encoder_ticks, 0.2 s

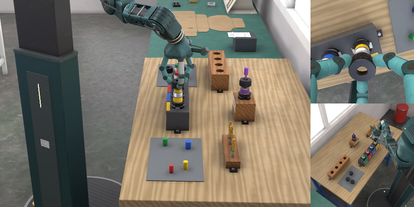R joints 111 54 42 40 -96 92, -53 -545 166, 0 0 -100, -95 31 1, 36, tips 0 -27 152, 23 13 152, -23 13 151. Torso joints 796. Base. Camera -1470 -1361 849, 76 49 -42, 54 -84 -1
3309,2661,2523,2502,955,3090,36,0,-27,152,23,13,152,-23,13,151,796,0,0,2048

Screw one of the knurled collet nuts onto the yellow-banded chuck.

3309,2658,2528,2502,954,3092,22,0,-11,145,3,0,141,-3,2,141,796,0,0,2048
